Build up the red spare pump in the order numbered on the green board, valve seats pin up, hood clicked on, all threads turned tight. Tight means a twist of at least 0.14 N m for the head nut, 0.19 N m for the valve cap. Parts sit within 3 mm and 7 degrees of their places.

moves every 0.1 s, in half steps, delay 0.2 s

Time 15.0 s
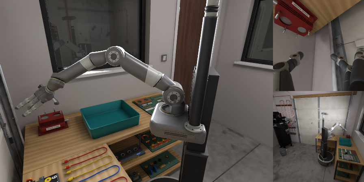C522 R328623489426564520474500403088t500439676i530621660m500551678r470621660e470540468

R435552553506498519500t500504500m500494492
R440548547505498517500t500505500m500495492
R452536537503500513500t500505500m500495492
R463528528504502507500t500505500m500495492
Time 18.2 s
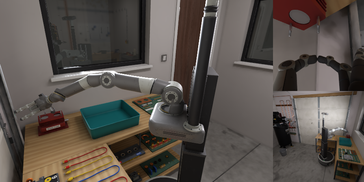C522 R305640509412544515483498402000t500485658i530621660m500507660r470633648e456576482

R501530489493510495500r500488514
Rm500502499r500494505
Ri500501499r500501499
hold
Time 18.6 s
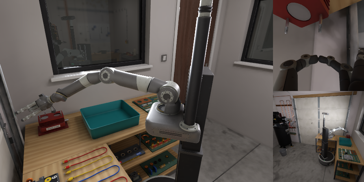C522 R304640509410542509491501400000t500487658i530624658m500510661r470625657e455573488

Rr500495505
Rr500494506
Rr500493506
Rr500491508
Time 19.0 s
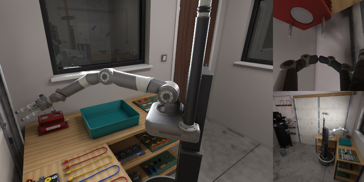C522 R304641511411544511488499401000t500487658i530625657m500510660r470629652e455573487

hold
R497502500500500500500r500491507
Rr500491508
Rr500499501
